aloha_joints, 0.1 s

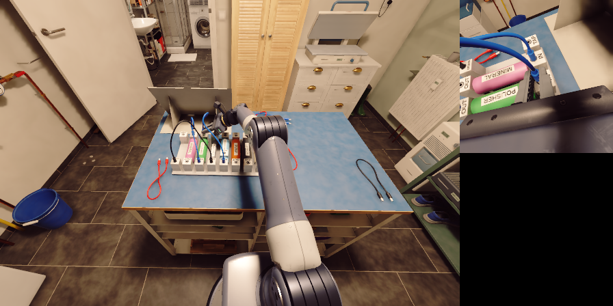R joints -10 71 38 61 66 80, 716 295 101, 10 83 -55, 99 -10 2, 12. Torso joints 517. Base. Camera 21 155 692, 68 1 -74, 2 -100 0
[-0.172, 1.247, 0.663, 1.065, 1.147, 1.401, 0.11, 0.517, 0.000, 0.000, 0.000]

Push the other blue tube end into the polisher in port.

[-0.172, 1.259, 0.661, 1.067, 1.143, 1.394, 0.00, 0.517, 0.000, 0.000, 0.000]
